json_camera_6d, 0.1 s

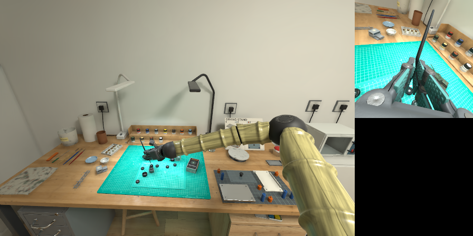R -183 225 862, -67 27 69, 63 -30 72, 7. Base. Camera 645, 0 -93 -38
{"arm": {"position": [-0.183, 0.225, 0.862], "rotation": [-0.406, -0.913, -0.032, 0.625, -0.303, 0.719], "gripper": 0.007}, "base": [0.000, 0.000, 0.000]}

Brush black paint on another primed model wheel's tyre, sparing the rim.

{"arm": {"position": [-0.183, 0.236, 0.882], "rotation": [-0.404, -0.914, -0.034, 0.626, -0.304, 0.718], "gripper": 0.000}, "base": [0.000, 0.000, 0.000]}
